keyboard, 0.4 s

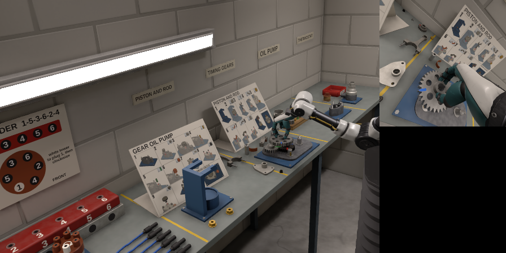R 389 749 1614, 0 100 -1, -70 1 71, 28, tips 14 27 124, 25 70 125, 6 70 125, -10 42 56, -22 42 51. Base. Camera 1695, -3 38 93, 100 9 0

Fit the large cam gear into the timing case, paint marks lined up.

> d69 f6 w63 e25 x15
